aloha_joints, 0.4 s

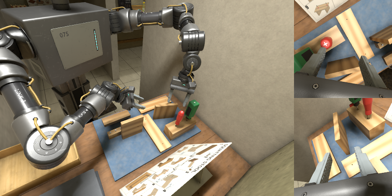R joints 67 15 -96 125 -28 -61 -71, 419 101 197, 48 67 -56, 74 -66 -16, 46. L joints 105 28 -108 92 -65 16 -91, 580 173 259, 4 -22 -97, -92 -39 5, 68. Torso joints 810. Base. Camera 712 -336 723, -38 63 -68, 81 58 9
[1.829, 0.489, -1.890, 1.602, -1.140, 0.283, -1.580, 0.62, 1.164, 0.258, -1.683, 2.176, -0.484, -1.060, -1.238, 0.42, 0.810, 0.000, 0.000, 0.000]

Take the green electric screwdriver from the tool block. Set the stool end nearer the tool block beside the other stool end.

[1.854, 0.465, -1.909, 1.489, -1.203, 0.314, -1.506, 0.62, 0.942, 0.150, -1.863, 2.002, 0.504, -1.090, -2.149, 0.42, 0.811, 0.000, 0.000, 0.000]
